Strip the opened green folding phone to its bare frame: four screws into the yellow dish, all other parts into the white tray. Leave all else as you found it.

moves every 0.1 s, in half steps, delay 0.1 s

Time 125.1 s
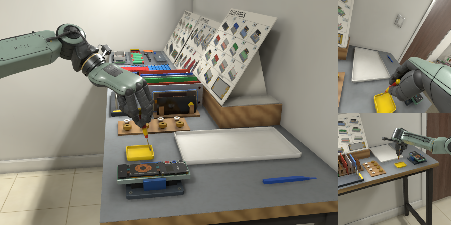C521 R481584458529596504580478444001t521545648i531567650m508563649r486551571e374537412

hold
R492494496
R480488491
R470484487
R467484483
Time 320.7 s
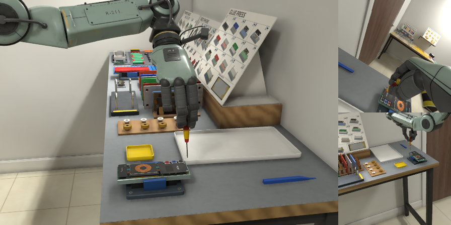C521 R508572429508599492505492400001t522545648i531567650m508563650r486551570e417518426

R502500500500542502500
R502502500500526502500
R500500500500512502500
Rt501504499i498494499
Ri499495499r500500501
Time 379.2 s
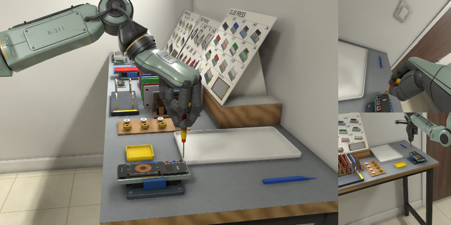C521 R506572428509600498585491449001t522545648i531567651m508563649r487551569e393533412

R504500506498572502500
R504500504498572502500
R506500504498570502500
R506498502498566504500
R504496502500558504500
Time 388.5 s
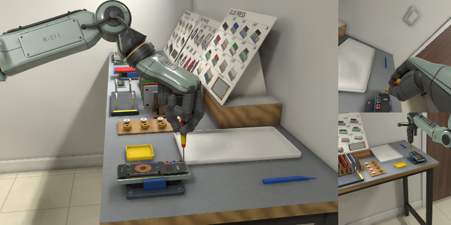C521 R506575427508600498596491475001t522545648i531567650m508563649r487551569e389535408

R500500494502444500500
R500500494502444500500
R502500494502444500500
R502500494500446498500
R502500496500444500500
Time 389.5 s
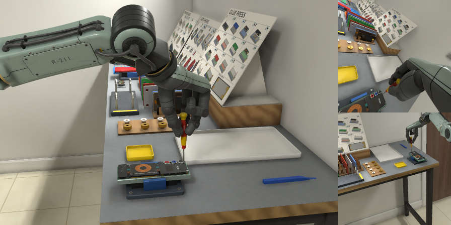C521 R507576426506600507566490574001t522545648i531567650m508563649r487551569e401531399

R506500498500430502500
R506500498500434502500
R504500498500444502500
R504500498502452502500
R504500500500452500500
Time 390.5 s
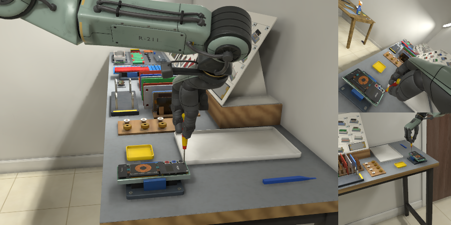C521 R508576425496600509473490596001t522545648i531567650m508563649r487551569e440501396

R500498500500484500500r500500501
hold
R502496500500504500500i498495499r500499502
R500488500500512500500
R496488500500522500500
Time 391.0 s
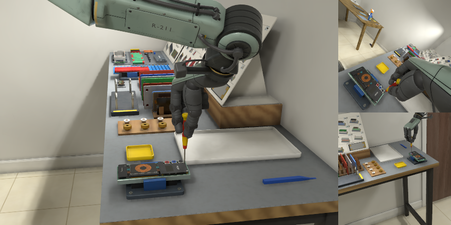C521 R509575425496600508463491592001t522545648i532567650m508563649r487551571e446494397

R496494500500532500500t501505499
R496498500500538500500i499494498
R496498500500538500500t501506498r500501499
R496498500500540500500i498493498
R496498500500548500500r500501498
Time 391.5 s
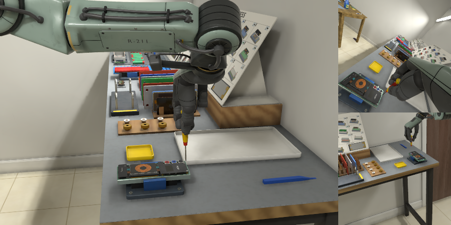C521 R508573425498600509491491599001t522545649i532567651m508563649r487550571e432510396

R494498500500554500500m500499500
R494496500500558498500
R496496502500562498500
R494498502500566500500
R494500504500570498500
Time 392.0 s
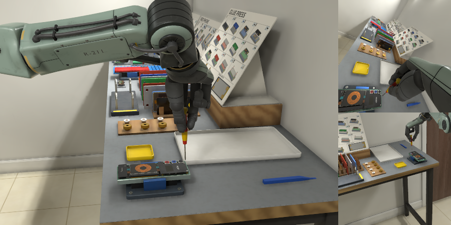C521 R507572425503600508542491590001t521545648i531567651m508562649r487551569e412525397

R496500504500568498500
R496500504500564498500
R498500504500560498500
R498502504498560500500
R498502504498558500500
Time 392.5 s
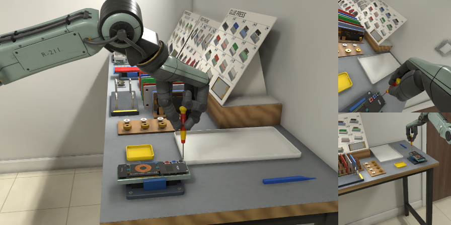C521 R506572426507600506587491548001t521545648i531567651m508562649r487551569e394534401

R498502506498556500500
R500502506498556500500
R500500506498556500500
R500500506498556500500
R502500506498558500500
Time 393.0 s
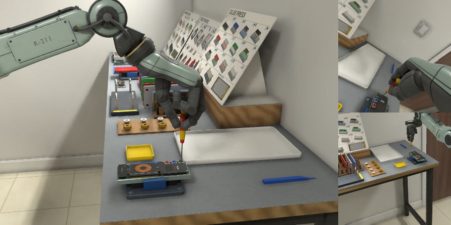C521 R506572427509600501600491496001t521545648i531567651m508562649r487551569e388535406

R502502504498558500500
R502502504498560500500
R504500506498564502500
R504500506498570502500
R504500506498572502500
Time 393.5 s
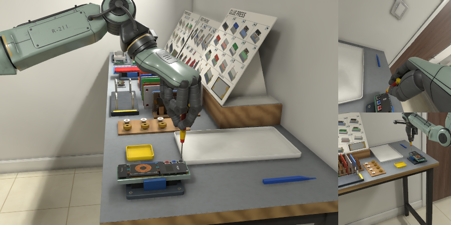C521 R506572428509600497581491442001t521545648i531567651m508562649r487551569e395532413

R504500506498570502500
R506500504498568502500
R504500502498566504500
R504498502500560504500
R504498502500554502500
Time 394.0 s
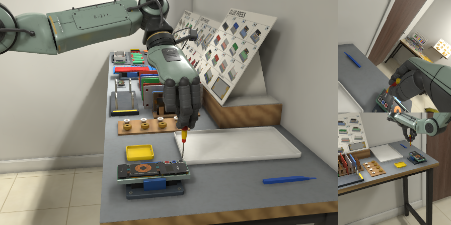C521 R507572428504600492528491404001t521545648i531567651m508562649r487551569e414521425

R504498500500552502500
R502498500500546502500
R502500500500536502500
R502502500500522502500
R500500500500510502500
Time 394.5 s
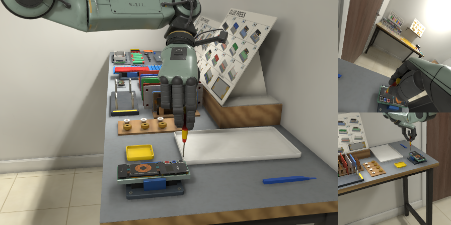C521 R508573429500600491483491402001t521545648i531567651m508562649r487551569e431505431

Rt501505499m500501500
Rt500504499i499495498r500499501
hold
Rr500499502
hold
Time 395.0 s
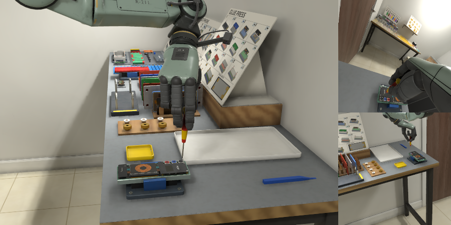C521 R508573429499600491479491403001t521544649i531566651m508563649r487550570e434502432

R500502500498500498500
R500504502496498492500
R498508502494498490500
R498510500
R500508500
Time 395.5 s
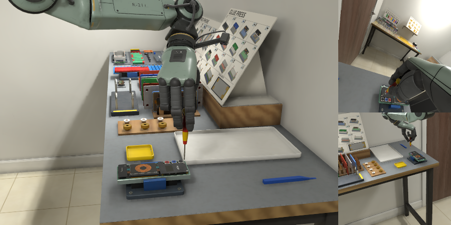C521 R508574429503599488479489403001t521544649i531566651m508563649r487550571e431504432

R502508500
R502506500
R500502500
hold
hold
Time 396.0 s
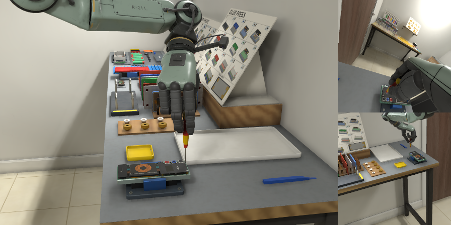C521 R508576429504599488479489403001t521544649i531566651m508563649r487550571e432503432

hold
R500492500
R500484500
R500486500
R500494500
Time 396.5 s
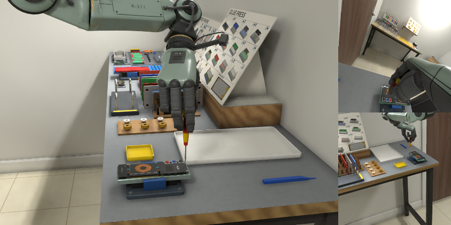C521 R508574429504599488479489403001t521544649i531566651m508563649r487550571e431504432

R500498500
hold
hold
hold
R498506498
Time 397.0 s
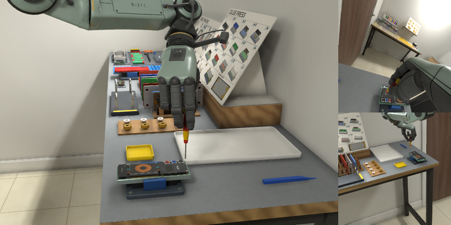C521 R508573429504599488479489403001t521544649i531566651m508563649r487550571e431504432

R498512498
R498514498502502502500
R500510500
R500504500500500500500
hold
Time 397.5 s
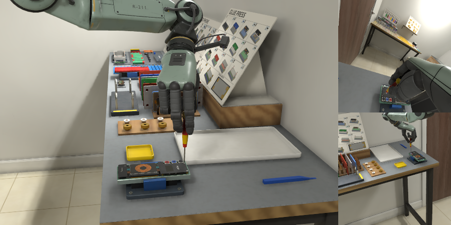C521 R508575428503599488478489403001t521544649i531566651m508563649r487550571e432503432

Rt501505499i499494498
Rt502506499r500500499
Rt502506498r500501499
Ri498494498r500501498
R500500500m500499500
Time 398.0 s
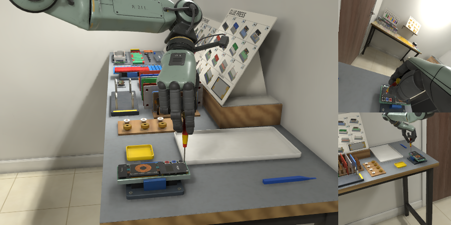C521 R508575428503599488479489403001t521545649i532566651m508563649r487550571e432503432

R500494500
R500486500t501505499m501500500
R500486500t500504499i499495498r500500501
R500492500
R500496500r500499502
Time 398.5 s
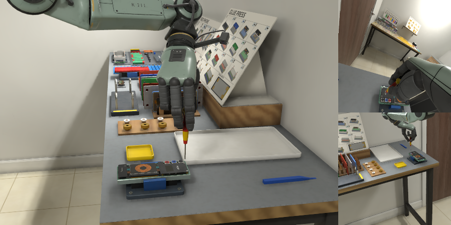C521 R508573428503599488479489403001t521544649i532566651m508563649r487551570e431504432

hold
hold
hold
R500504500500500502500
R500506502
R500508502500500502500
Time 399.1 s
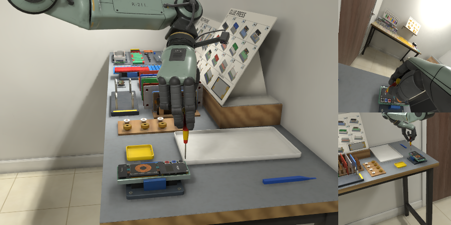C521 R508573428502599488479489403001t521544649i532566650m508563649r487550571e432503432

R500510500
R500510500
R500508500
R500504500
hold
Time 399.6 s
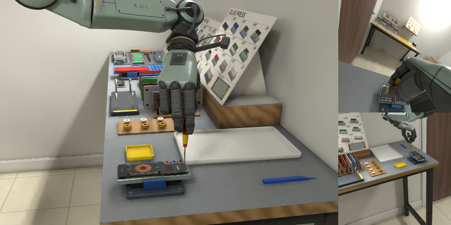C521 R508575429501599488479489403001t521544649i532566650m508563649r487550571e433502432

Ri498495498
Rt501506498i498494498
Rr500501499
Rr500501498
R498504500500496500500
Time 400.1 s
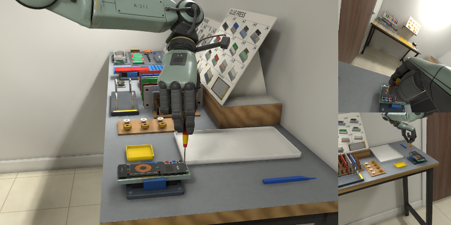C521 R508575429502599488479489403001t521545648i531567650m508563649r487550571e433502432

R498504500500484500500
R498504500500470500500
R496504500500460500500
R494504498500452500500
R494504498500448500500
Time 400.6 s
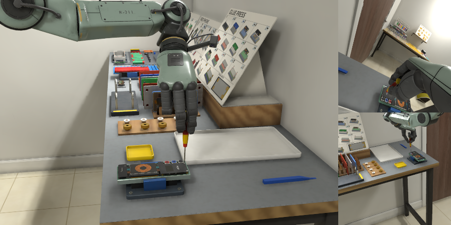C521 R508575429504599489503489401001t522545648i531567650m508563649r487551570e425511430

R494504498500446500500
R494504498500442500500
R494504496500432498500
R494504494500424498500
R494504494500426500500
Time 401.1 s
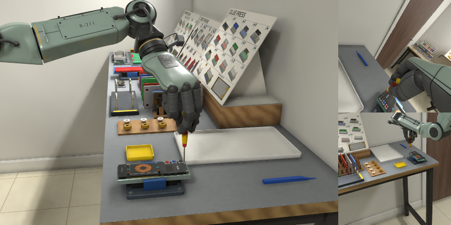C521 R507575428509599493557489419001t522545648i531567650m508563649r487551570e405527420

R496504494500432500500
R498504496500436498500
R498504496502438498500
R498500496502442498500
R498500494502444500500
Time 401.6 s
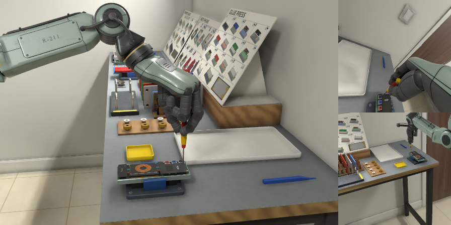C521 R506576428511599500594489467001t522545648i532567651m508563649r487551570e389535409

R498500494500446500500
R500500494500448498500
R502500496502448498500
R502500496502448500500
R502500494502448500500
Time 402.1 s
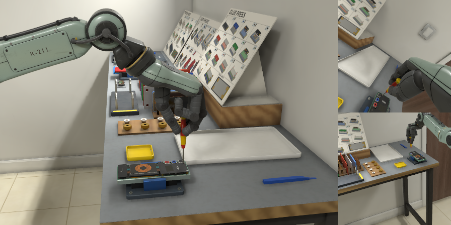C521 R506576427510599505598489517001t522545648i532567651m508563649r487551570e387536404

R502500494502446500500
R502500496502442500500
R504500496500440500500
R504500496500440500500
R504500496502436502500
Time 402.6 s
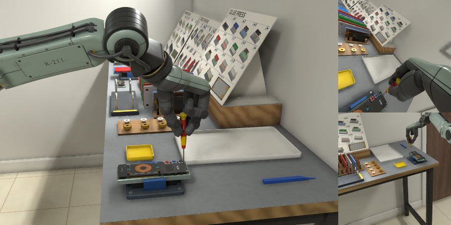C521 R507576426506599510575489565001t522545648i532567651m508563649r487551570e396533400

R506500496502432502500
R506500498500432502500
R506500498500436502500
R504500498500444502500
R502500500500452500500
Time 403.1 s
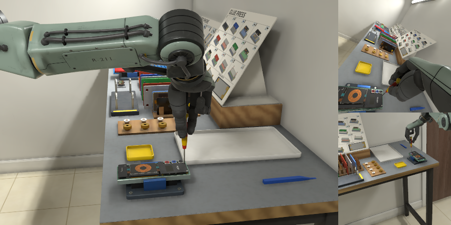C521 R508576425499599512524489596001t522545648i532567651m508563649r487551570e418521395

R502500502500454500500
R504500500500456502500
R504500500500462502500
R502500500500470500500
R502500500500476500500
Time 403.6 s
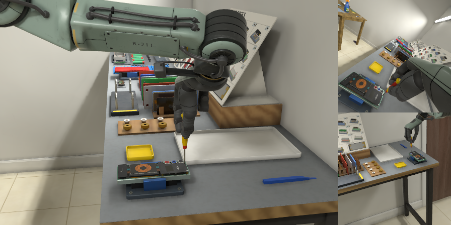C521 R508576425494599511484488598001t522545648i532567651m508563649r487551570e437506395

R502500502498476500500t501505499
R500500502498482500500t500504499i498495498r500500501
hold
R502496500500504502500r500499502
R500490500500512500500i499494498
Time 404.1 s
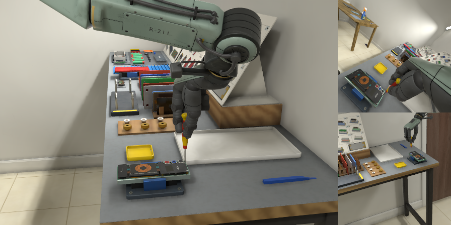C521 R509576426493599509470489595001t522544648i531567650m508563649r487551570e446494396

R498488498500520500500
R494492500500528500500
R496496500500534500500t501505499r500500499
R496498500500536500500t501506498i498494498
R498498500500536500500r500501498
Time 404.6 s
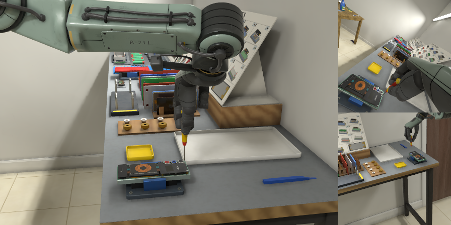C521 R508574425495599511494489599001t522544649i532567650m508563649r487550571e434508395

R498498500502538500500
R496496500502546500500i498493498m500499500
R494496500500554498500
R494496502500558498500
R494496502500560500500
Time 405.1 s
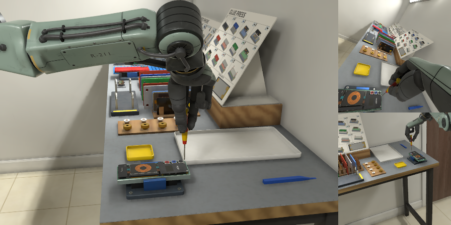C521 R508573425500599512537489592001t522545648i531567651m508562649r487551570e417522395

R494498504500562500500
R496500504500564498500
R496502504498564498500
R496500504498562500500
R498500504500558500500
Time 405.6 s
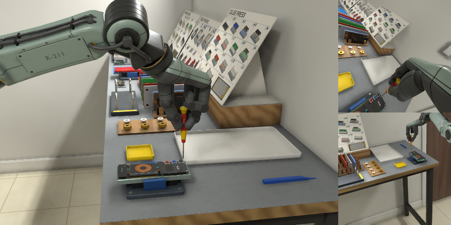C521 R506572426507599510583489555001t522544648i531567651m508562649r487551570e397532399

R498502504498554498500
R498502504498554498500
R500500504498554498500
R500500504498552500500
R500502506498552500500
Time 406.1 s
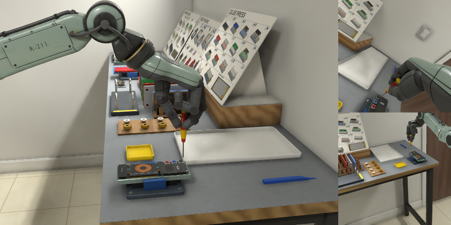C521 R506572427511599505599488505001t522544648i531567651m508562649r487551570e387536404

R500502506498554500500
R500502504498554500500
R502502504498556502500
R502500506498562502500
R502500506498564502500
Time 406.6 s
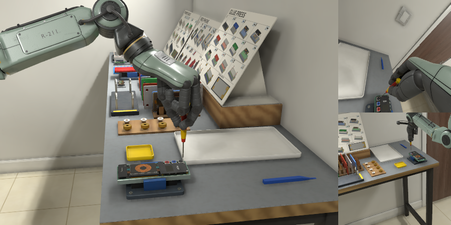C521 R506572427512599499588489454001t522544648i531567651m508562649r487551570e389535409

R504500506498566502500
R504500506498570502500
R504500506498572502500
R506500504498572502500
R506500502498564502500
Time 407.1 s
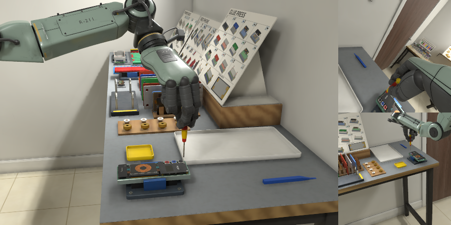C521 R507572428510599492542489410001t522544648i531567651m508562649r487551570e405527421

R504498502500556504500
R502498502500552504500
R504498502500550502500
R504500502500544502500
R502500500500534502500
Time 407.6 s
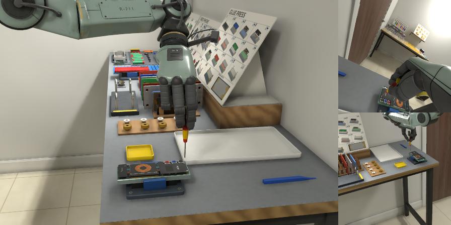C521 R508573429504599488491489401001t522544648i531567651m508562649r487551570e425511430

R500500498500520502500
R500500500
Rt500505499i499494498m500501500
Rt500504499i499495498r500500501
hold
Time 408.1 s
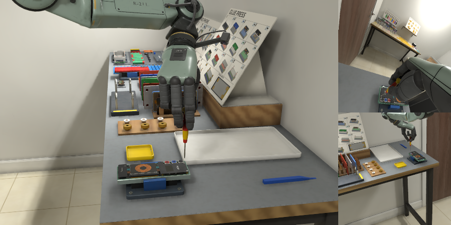C521 R508573429501599488479488403001t522544648i532567651m508562649r487551570e432503432

Rr500499502
hold
R500502500498500500500
R500506500496500500500
R500508500496500498500
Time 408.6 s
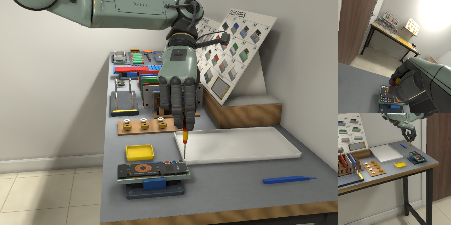C521 R508573429501599487479487403001t522544648i532567650m508563649r487550572e433502432

R500510500
R498508500
R500506500
R500504500
hold
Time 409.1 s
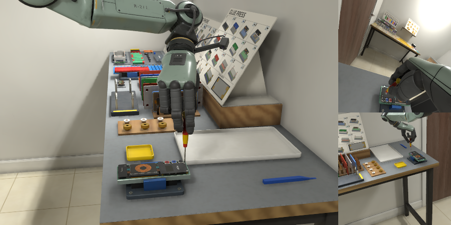C521 R508575429502599485479486403001t522544648i532567650m508563649r487550572e433501433

hold
hold
R500494500
R500486500
R500486500
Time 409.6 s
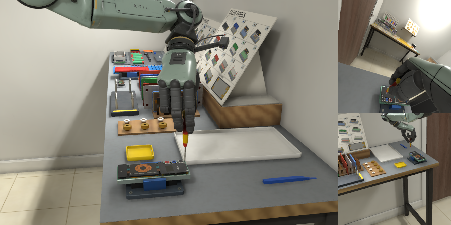C521 R508574429502599486479486403001t522544648i532567650m508563649r487550572e433501433

R498492500
R500496500
hold
hold
hold
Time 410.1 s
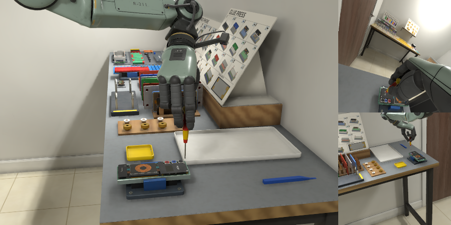C521 R508573429502599486479486403001t522544648i532567650m508563649r487550572e433502433

R500506498500500502500
R500512498
R500512500
R500510502502500500500
hold
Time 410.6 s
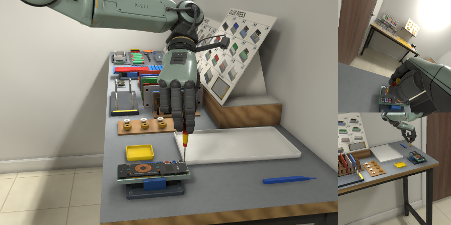C521 R508575429501599486479486403001t522544648i532567650m508563649r487550572e434501433

hold
hold
hold
R500492500
R500486498
R500486500
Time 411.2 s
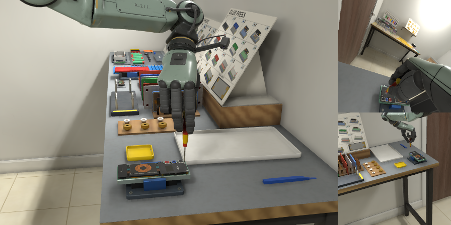C521 R508575429501599486479487403001t522544648i532567650m508563649r487550572e433501433

R498492500
R500496500
hold
hold
R494500504500488498500
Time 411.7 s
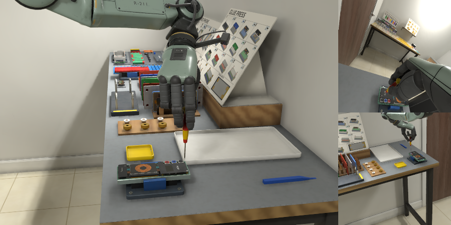C521 R508573429501599486479487403001t522544648i532567650m508563649r487550572e433502433

R490498506498476496500
R486498506498472494500
R484498507498468492500t501505499i498494498
R482500507498464492500t501506499r500500499
R482500505498460492500r500501499
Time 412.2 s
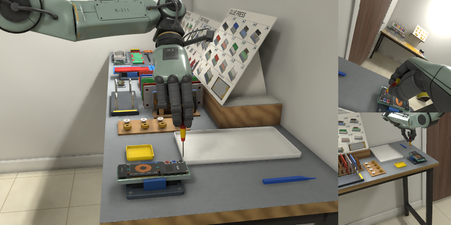C521 R506572430508599487499487401001t522544648i532567650m508563649r487550572e420515430

R482498505498458492500r500501498
R474498511498454492500t501506498
R465498519498448490500
R455500527498446488500
R438500546498446488500
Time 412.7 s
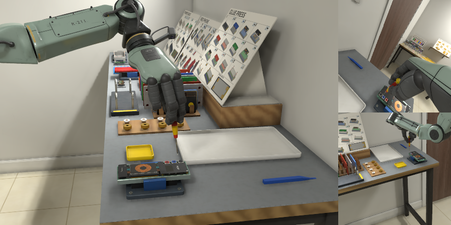C521 R500572433520598492539484410001t522545649i532567651m508563649r487551570e398530421

R424502565500448490500
R422506571500450490500
R430510566500454490500
R448522550500468494500
R467534533500484498500
